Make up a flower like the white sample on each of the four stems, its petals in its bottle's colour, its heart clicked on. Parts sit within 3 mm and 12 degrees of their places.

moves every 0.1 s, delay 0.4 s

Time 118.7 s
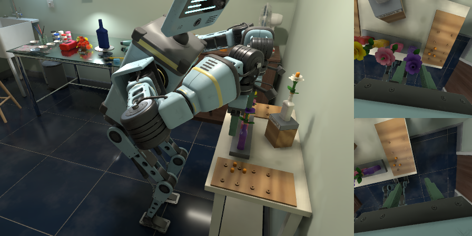C534 R547611397500600499469499405060e484584363 L571619447500600500469500405037e577572524

L500506500
L500510500
L500509500
L500505500500500500510
L500502500500500500509
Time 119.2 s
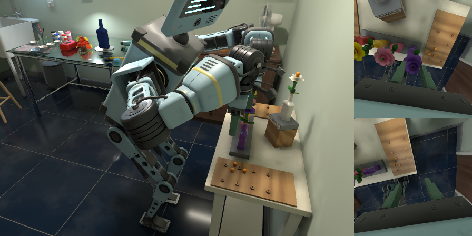C534 R547611397500600499469499405060e484584363 L571620447500600500469500405037e578572524

L500501500
hold
R500501500500500500464 L500499500
R501507502 L500492500
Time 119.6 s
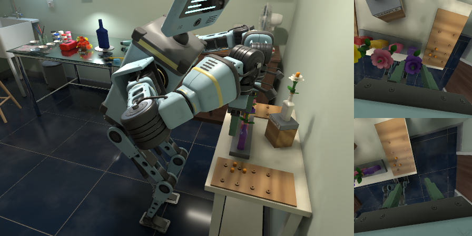C534 R547611397500600499469499405060e484584363 L571623447499600500469500405045e578574524

R503516505 L500483501500500500514
R505527508500501500500 L502474508
R507535511 L505471518
R509543513500501500500e507509500 L510478534
R510548515500501500500e511510501 L514490547
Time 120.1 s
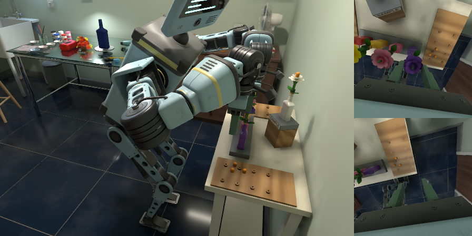C534 R547613398500600499469499405032e484585363 L571621447500600500469500405046e578572524

R511550516500501500500e513512501 L516495553
R511550516500501500500 L516496554
R510549515 L515496553e511498553
R509549515500501500500 L515498553
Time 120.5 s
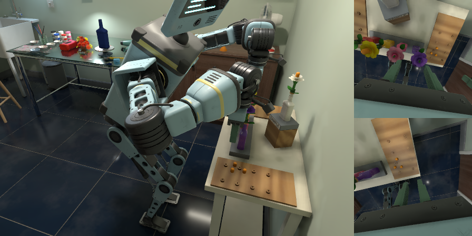C534 R550629403500600499467499405024e487589363 L574611457500600500469500405060e582568536

R508544513 L516500554
R507537511500501499500 L516501554
R506526508500501499500 L516501554
R504517505 L515502554e495507551
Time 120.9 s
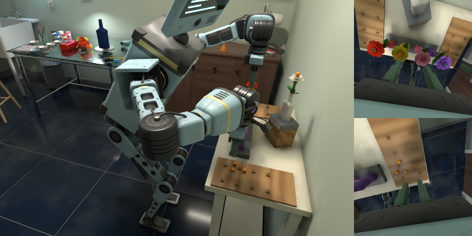C534 R554651410499600499466499406024e494596364 L581609480500600500469500405060e587568559

R502508503 L515503553
R500503501 L516503553
L516503553
L516502553
